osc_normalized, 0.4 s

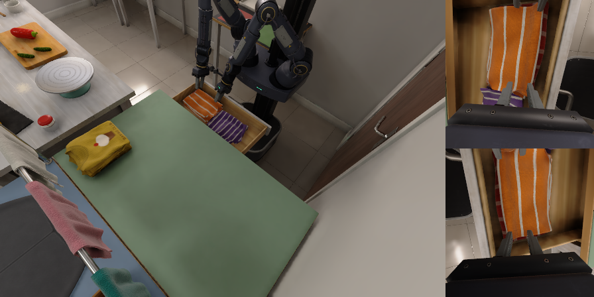R 382 -255 783, 34 13 -93, 94 0 34, 30. L 379 -97 782, 34 -14 -93, -94 -4 -33, 30. Base. Camera 1110 486 1747, -43 -29 -86, -65 75 7

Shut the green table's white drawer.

[-0.056, -0.003, 0.190, 0.007, 0.147, -0.005, 0.45, -0.049, -0.002, 0.189, -0.009, 0.147, 0.000, 0.45, 0.000, 0.000, 0.000]
